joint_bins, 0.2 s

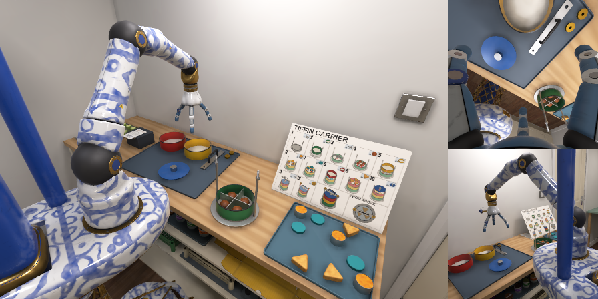R joints -38 33 -9 83 5 65 92, 501 269 241, -1 -1 -100, 43 -90 0, 142, tips 0 -90 143, 78 44 142, -78 45 142. Torso joints 580. Base. Camera 7 -569 648, 55 68 -50, 78 -63 0

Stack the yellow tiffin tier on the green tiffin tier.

127 155 131 95 129 133 126 255 128 128 128 128 128 128 128 128 128 128 128 128 128
